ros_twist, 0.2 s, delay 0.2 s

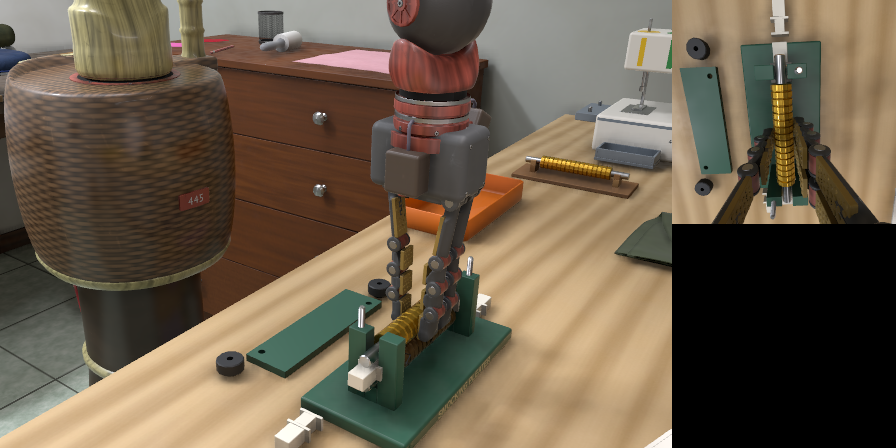R 755 -154 73, -1 0 -100, 100 9 -1, 23. Camera 1055 -620 383, -61 70 -38, 75 66 1

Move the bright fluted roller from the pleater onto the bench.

twist: {linear: {x: -0.001, y: 0.008, z: 0.186}, angular: {x: 0.00, y: 0.00, z: 0.00}}
gripper: {position: 0.014}
